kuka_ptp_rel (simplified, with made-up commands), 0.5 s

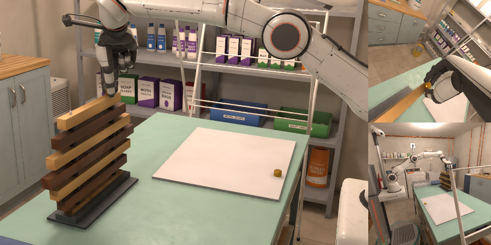R joints -6 49 38 -63 95 43, 841 -41 311, 0 0 -100, 45 -89 0, 17, tips 17 47 176, 35 85 179, 9 85 178, -14 61 80, -31 59 72. Torso joints 575. Base. Camera 221 1047 664, 32 -88 -34, -94 -35 2

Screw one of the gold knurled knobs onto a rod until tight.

PTP_REL {A1 3.90, A2 -12.03, A3 19.84, A4 19.02, A5 -28.43, A6 -13.95}
GRIP(27.5)
SET_thumb({thumb_x 2.3, thumb_y -3.6, thumb_z 0.1})
SET_index({index_x -0.8, index_y 6.1, index_z -0.8})
SET_middle({middle_x -0.1, middle_y 5.8, middle_z 0.1})
SET_ring({ring_x 0.2, ring_y -1.6, ring_z 6.1})
SET_little({little_x -0.3, little_y -1.7, little_z 6.7})
